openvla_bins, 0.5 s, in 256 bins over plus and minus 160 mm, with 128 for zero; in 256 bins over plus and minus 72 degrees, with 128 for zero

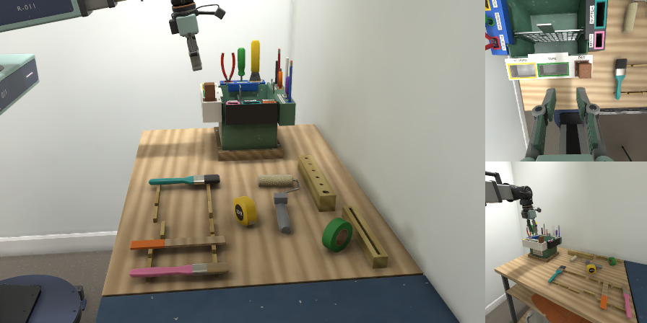R -128 -274 1324, 18 89 42, 10 41 -91, 33. Base. Camera 560, 0 -91 -41

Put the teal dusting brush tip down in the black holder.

108 224 84 129 131 122 88 128 128 128
